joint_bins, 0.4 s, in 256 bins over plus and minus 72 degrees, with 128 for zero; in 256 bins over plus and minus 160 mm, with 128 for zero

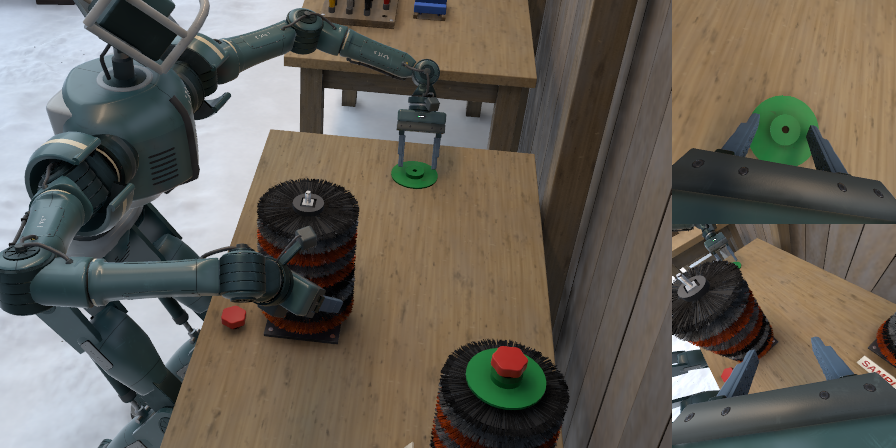R joints 124 67 -118 91 -38 65 -57, 506 -276 995, 25 70 -67, 94 -34 -1, 74. L joints 89 68 -106 62 -46 74 -93, 496 449 783, 13 -55 -82, -97 -25 1, 66. Torso joints 262. Base. Camera 849 -1239 1932, -24 75 -62, 94 33 3

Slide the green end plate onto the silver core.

128 128 128 128 128 128 128 172 127 128 128 129 128 126 128 154 128 128 128 128
